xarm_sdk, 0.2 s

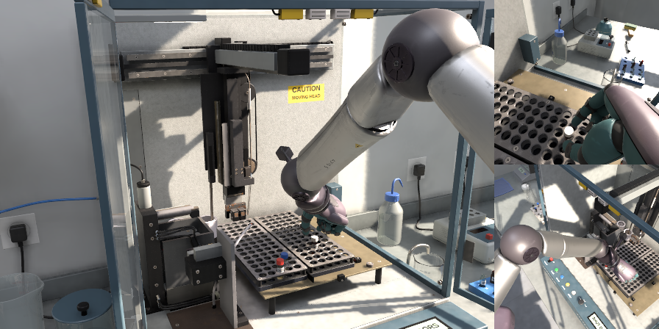R 586 445 80, 33 39 -86, 75 -66 -1, 12, tips 15 28 124, 15 66 126, 7 43 74, -10 41 66, -22 39 60. Camera -308 236 496, 89 36 -28, 37 -93 -3
arm.set_servo_cartesian([586.2, 444.8, 79.6, -179.7, -31.0, 48.8])
arm.set_gripper_position(102)
arm.move_thumb(14.8, 28.2, 124.5)
arm.move_index(15.4, 66.2, 125.9)
arm.move_middle(6.6, 43.1, 73.8)
arm.move_ring(-10.4, 40.6, 66.3)
arm.move_little(-21.7, 38.6, 59.7)

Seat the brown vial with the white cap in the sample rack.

arm.set_servo_cartesian([593.6, 444.0, 73.6, -179.6, -31.0, 48.7])
arm.set_gripper_position(103)
arm.move_thumb(14.8, 28.3, 124.5)
arm.move_index(15.3, 66.0, 125.9)
arm.move_middle(6.6, 43.2, 73.9)
arm.move_ring(-10.4, 40.7, 66.4)
arm.move_little(-21.5, 38.6, 59.7)
